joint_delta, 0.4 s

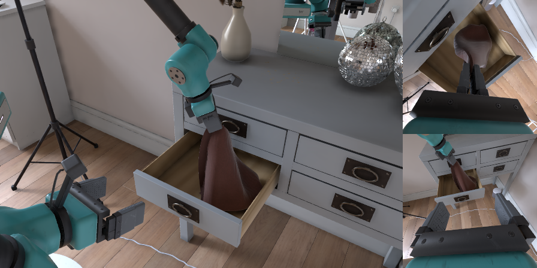R joints 39 37 130 105 57 -8, 464 -305 860, 77 55 -30, 60 -80 7, 94. L joints -10 63 80 130 -25 41, 719 5 773, 38 -6 -92, -16 -99 0, 7. Camera 515 -730 1290, 18 79 -58, 97 -22 0

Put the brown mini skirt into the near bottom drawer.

L525534543333549671499
